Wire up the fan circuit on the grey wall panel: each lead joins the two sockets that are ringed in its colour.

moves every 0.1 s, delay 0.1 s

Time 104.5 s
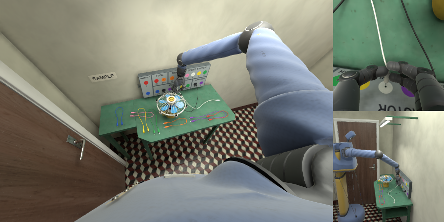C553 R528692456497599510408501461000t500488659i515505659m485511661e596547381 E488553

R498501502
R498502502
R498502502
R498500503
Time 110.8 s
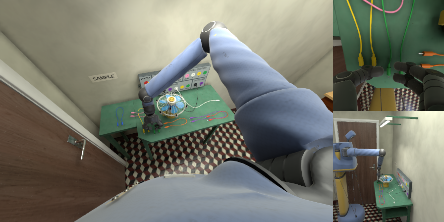C553 R475703357502600496596500528021t500478658i515521660m485522660e554549386 E488553

Re516521500
R499499499e516520500
Re513518500
hold
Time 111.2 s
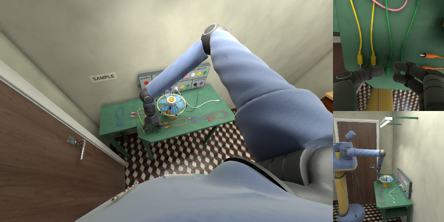C553 R475704356501600496595500531021t500478658i515521660m485522660e557552387 E488553

hold
hold
hold
hold
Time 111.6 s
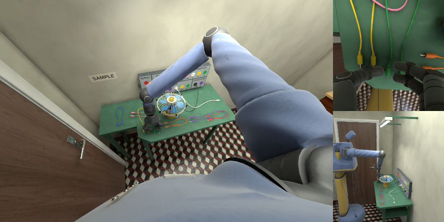C553 R475703356501600496595500530021t500478658i515521660m485522660e558553386 E488553

hold
hold
R500499499
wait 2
R492498502502500504500
R484498506504500508500
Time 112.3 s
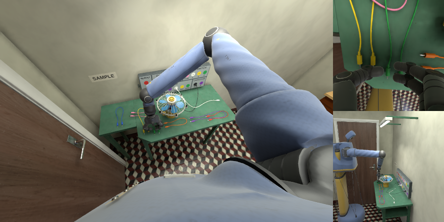C553 R475703356500600496595501530021t500478658i515521660m485522660e559553386 E488553

R485504506505501508500
R489510503504501507500
R494511501
R498508499
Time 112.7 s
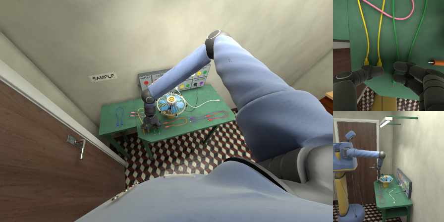C553 R469706359490599501595509530021t500478658i515521660m485522660e562558386 E488553

R501503493
R503500487
R504499485m500500501
R503499485
